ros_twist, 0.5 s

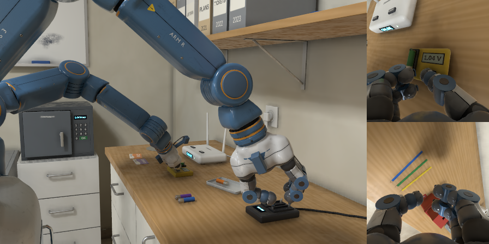R 587 -304 169, 46 -11 -88, 71 -55 44, 14, tips 0 -19 108, 15 17 110, -15 18 110. L 628 382 37, 52 46 -72, 22 -89 -41, 4, tips 0 -1 113, 15 -28 95, -15 -28 95. Camera 219 -815 387, 34 93 -15, 94 -34 1

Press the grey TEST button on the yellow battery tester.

right_twist: {linear: {x: 0.000, y: 0.000, z: 0.000}, angular: {x: 0.00, y: 0.00, z: 0.00}}
right_gripper: {position: 0.014}
right_thumb: {thumb_x: 0.000, thumb_y: 0.000, thumb_z: 0.000}
right_index: {index_x: 0.000, index_y: 0.000, index_z: 0.000}
right_middle: {middle_x: 0.000, middle_y: 0.000, middle_z: 0.000}
left_twist: {linear: {x: -0.032, y: -0.010, z: 0.109}, angular: {x: 0.00, y: 0.00, z: 0.00}}
left_gripper: {position: 0.008}
left_thumb: {thumb_x: 0.000, thumb_y: 0.002, thumb_z: 0.001}
left_index: {index_x: 0.000, index_y: 0.000, index_z: 0.000}
left_middle: {middle_x: 0.000, middle_y: 0.000, middle_z: 0.000}
